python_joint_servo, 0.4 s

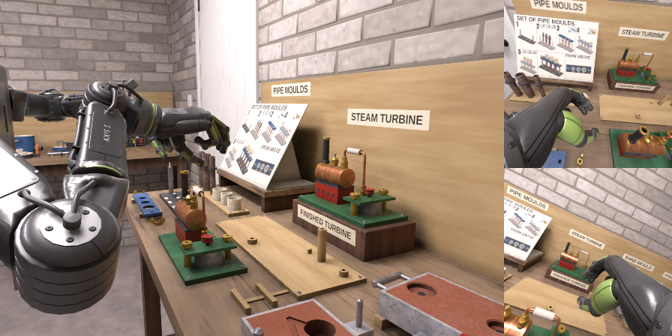R joints 47 44 -45 142 13 -85 72, 469 -120 1093, 54 26 -80, 84 -7 55, 35, tips 15 22 124, 24 72 125, 6 72 125, -10 40 65, -21 39 59. L joints 78 74 -77 134 51 -55 106, 456 189 1055, 22 -60 -76, -93 -36 1, 35, tips 15 -22 125, 24 -72 125, 6 -72 125, -10 -40 66, -21 -39 60. Torso joints 440. Camera 252 -819 1196, 40 90 -18, 91 -41 -1
right.servo_j([0.813, 0.769, -0.781, 2.475, 0.231, -1.481, 1.252])
right.gripper.move(0.035)
right.move_thumb(0.015, 0.022, 0.124)
right.move_index(0.024, 0.072, 0.125)
right.move_middle(0.006, 0.072, 0.125)
right.move_ring(-0.010, 0.040, 0.065)
right.move_little(-0.021, 0.039, 0.059)
left.servo_j([1.359, 1.300, -1.345, 2.341, 0.887, -0.962, 1.845])
left.gripper.move(0.035)
left.move_thumb(0.015, -0.022, 0.125)
left.move_index(0.024, -0.072, 0.125)
left.move_middle(0.006, -0.072, 0.125)
left.move_ring(-0.010, -0.040, 0.066)
left.move_little(-0.021, -0.039, 0.060)
torso.move(0.440)

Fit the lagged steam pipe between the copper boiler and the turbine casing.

right.servo_j([0.632, 1.152, -0.499, 2.421, 0.669, -1.186, 1.362])
right.move_ring(-0.010, 0.040, 0.066)
left.servo_j([1.357, 1.298, -1.346, 2.339, 0.885, -0.960, 1.846])
left.move_ring(-0.010, -0.041, 0.066)
